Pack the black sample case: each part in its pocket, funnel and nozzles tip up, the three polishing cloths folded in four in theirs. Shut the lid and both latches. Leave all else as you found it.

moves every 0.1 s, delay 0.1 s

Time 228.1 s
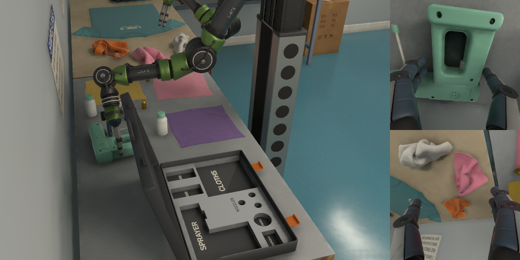C535 R458665751476594524485521403126t500425646i512574647m488574647e534652676 L426714540500600500537500407110t500564647i512437647m488437647e504640568

Lt500476502i500519502m500519502
Lt500495501i500504501m500504501
Lt500508498i500494498m500494498
Lt500513498i500490498m500490498
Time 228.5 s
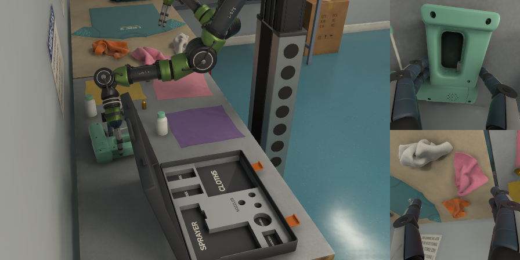C535 R458665751476594524485521403126t500425646i512574647m488574647e534652676 L427715539500600500537500407090t500553648i512446649m488446649e504641568

Lt500508498m500494498
Lt500497499i500503499m500503499
L501501500t500496500m500505500
L501503500t500495500i500505500m500506500
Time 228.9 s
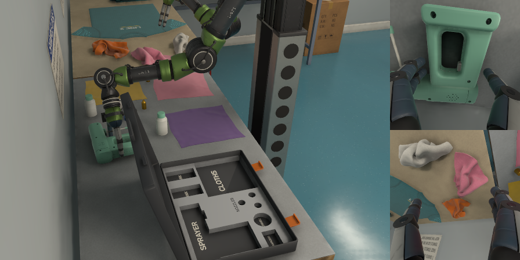C535 R458665751476594524485521403126t500425646i512574647m488574647e534652676 L427715539500600500537500407109t500564645i512438647m488438646e504641568

Lt500495500i500506500m500506500
Lt500495500i500506500m500505500
Lt500495500i500506500m500506500
Lt500495500i500506500m500506500
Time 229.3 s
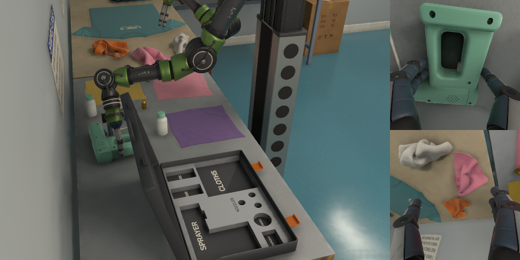C535 R458665751476594524485521403126t500425646i512574647m488574647e534652676 L427715539500600500537500407094t500557645i512446646m488446646e504640568

Lt500495500i500501500m500501500
Lt500493501i500506501m500506501
Lt500478499i500517500m500517500
Lt500465496i500529498m500529498
Lt500461494i500532497m500532497
Lt500461493i500534496m500534496
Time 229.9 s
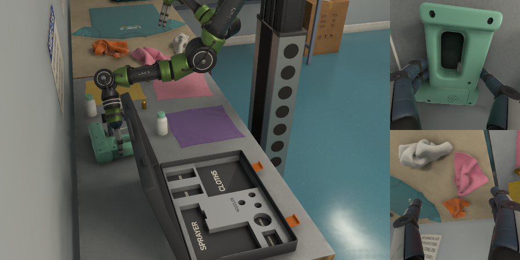C535 R458665751476594524485521403126t500425646i512574647m488574647e534652676 L427716539500600500537500407087t500552645i512448646m488448646e504640568

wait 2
L500498500
L500496500
L500493500
L501489500
L501486500
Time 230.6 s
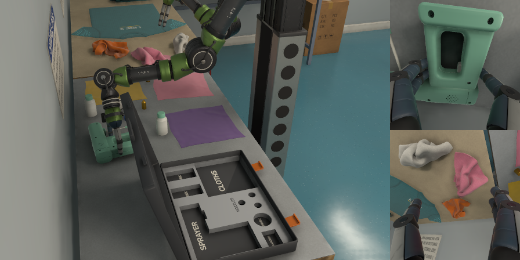C535 R458665751476594524485521403126t500425646i512574647m488574647e534652676 L427715539500600500537500407086t500551645i512448646m488448646e504640568

L502482500
L501478500
L502475500
L502474500
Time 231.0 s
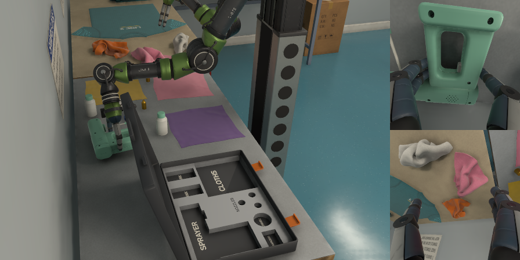C535 R458665751476594524485521403126t500425646i512574647m488574647e534652676 L427709539500600500537500407086t500551645i512448646m488448646e505641568

L504474500
L506474501
L509474501
L512473501
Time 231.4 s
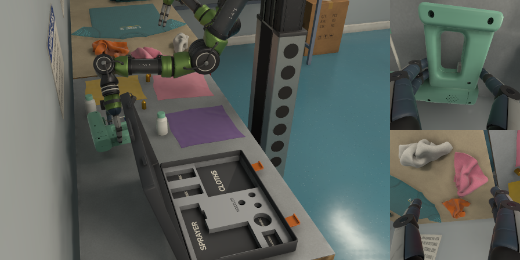C535 R458665751476594524485521403126t500425646i512574647m488574647e534652676 L428701539500600500537500407086t500551645i512448646m488448646e507642568

L515473501
L517474501
L518476501
L516479500
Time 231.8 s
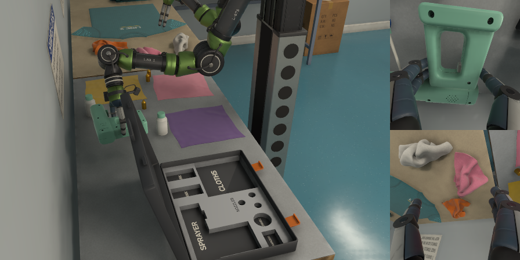C535 R458665751476594524485521403126t500425646i512574647m488574647e534652676 L432693540500600500537500407086t500551645i512448646m488448646e510644569

L514483500
L510487500
L507491500
L505494500
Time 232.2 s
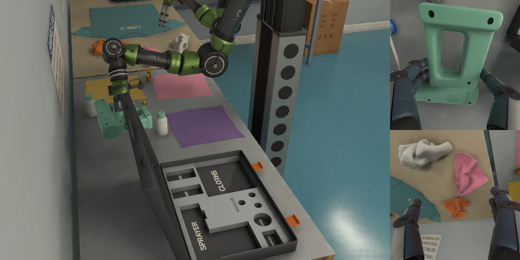C535 R458665751476594524485521403126t500425646i512574647m488574647e534652676 L436688540500600500537500407086t500551645i512448646m488448646e514645569

hold
L502498500
hold
hold
L503499500500501501500
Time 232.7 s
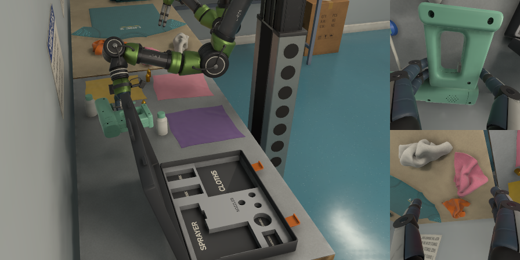C535 R458665751476594524485521403126t500425646i512574647m488574647e534652676 L437687540500600500537500407086t500551645i512448646m488448646e515646569

L506499501
L510499502
L515498502
L521498503
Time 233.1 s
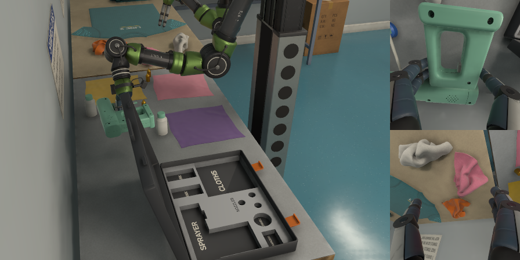C535 R458665751476594524485521403126t500425646i512574647m488574647e534652676 L439688540500600500537500407086t500551645i512448646m488448646e516646569

L526499504
L532499504
L537499505
L542499506500501500500
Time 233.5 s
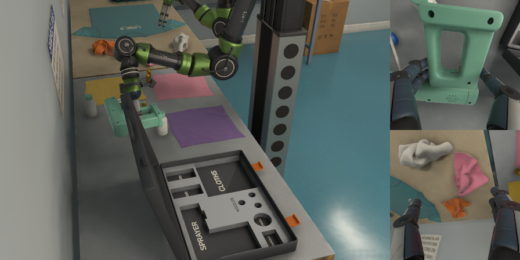C535 R458665751476594524485521403126t500425646i512574647m488574647e534652676 L447687542500600500537500407086t500551645i512448646m488448646e523649570

L546499506
L549499507
L550499507501501500500
L550499507
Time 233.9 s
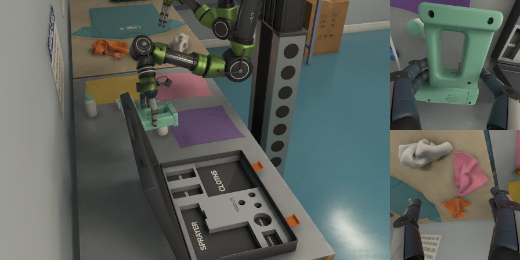C535 R458665751476594524485521403126t500425646i512574647m488574647e534652676 L461688544500600500536500407086t500551645i512448646m488448646e536652572

L549499507
L549499507500501500500
L549499506
L547499503500501500500
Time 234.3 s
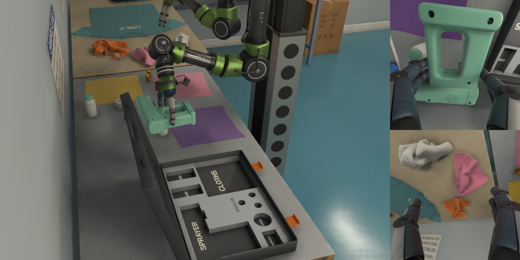C535 R458665751476594524485521403126t500425646i512574647m488574647e534652676 L476688546499600500535500406086t500551645i512448646m488448646e551653575

L545500499500501500500
L541500494
L537500488500501500500
L533500481500501500500
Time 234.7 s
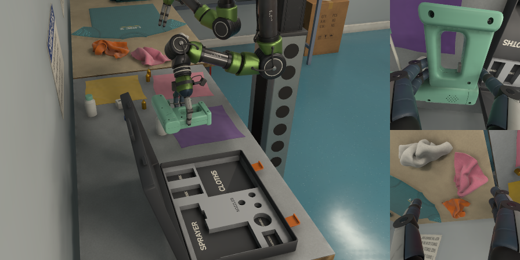C535 R458665751476594524485521403126t500425646i512574647m488574647e534652676 L490688546499600500534500406086t500551645i512448646m488448646e566651577

L529500475500501500500
L526501469500502500500
L522501464
L520502459
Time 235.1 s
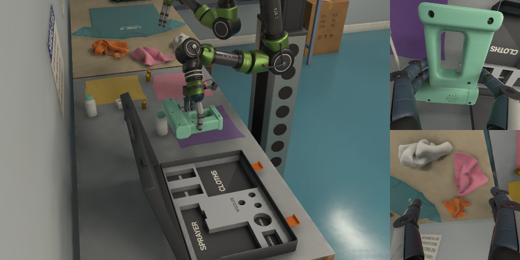C535 R459665751476594524485521403126t500425646i512574647m488574647e534652676 L499688538500600500532501405086t500551645i512448646m488448646e573649582

L518502456499501500500
L517502454499502500500
L516501453
L515501453
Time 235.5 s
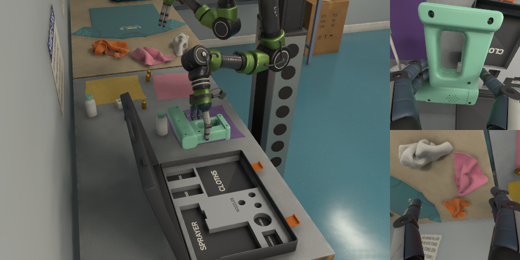C535 R459665751476594524485521403126t500425646i512574647m488574647e534652676 L505689524500600501531501405086t500551645i512448646m488448646e571649588

L514501453499501501500
L514502453
L513502452499502500500
L512502452
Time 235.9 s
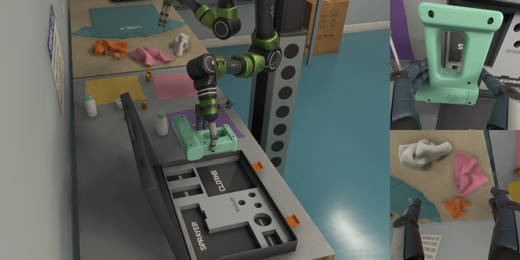C535 R458665751476594524485521403126t500425646i512574647m488574647e534652676 L509690509499600500529501404086t500551645i512448646m488448646e563650588

L511501451
L510501452
L509501452
L509501452
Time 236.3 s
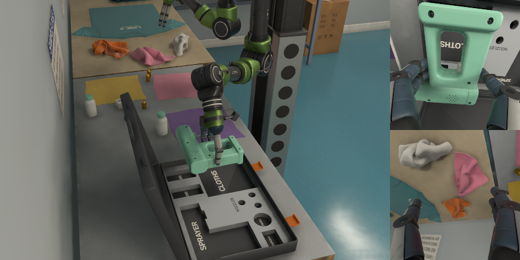C535 R458665751476594524485521403126t500425646i512574647m488574647e534652676 L513691494500600500528500404086t500551645i512448646m488448646e555652583

L509501452500501501500
L508501454
L508501457
L507500462
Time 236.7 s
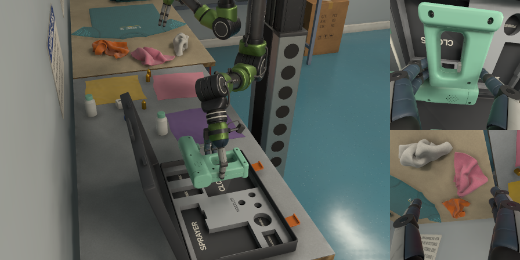C535 R458665751476594524485521403126t500425646i512574647m488574647e534652676 L515692479499600501527501404086t500551645i512448646m488448646e549653573

L506500467
L505499473
L505499478
L504499485
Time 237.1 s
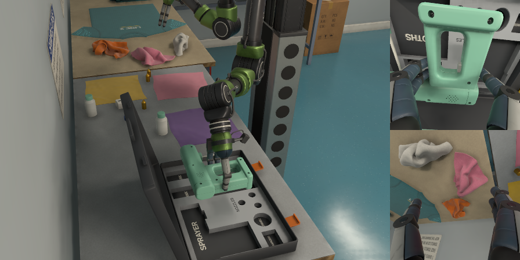C535 R458664751476594524485521403126t500425646i512574647m488574647e534652676 L517693468499600500527501404086t500551645i512448646m488448646e545652564

L503499490
hold
L501498498
hold
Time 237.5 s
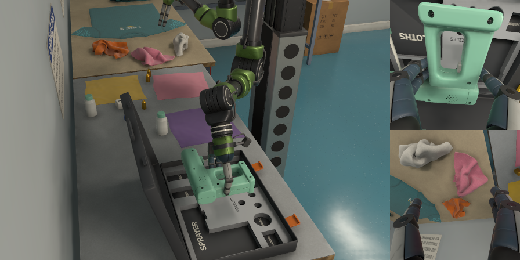C535 R458664751476594524485521403126t500425646i512574647m488574647e534652676 L518693465499600500527500404086t500551645i512448646m488448646e544651561

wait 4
L500498501
hold
hold
L501499499
L501499496
L501500491
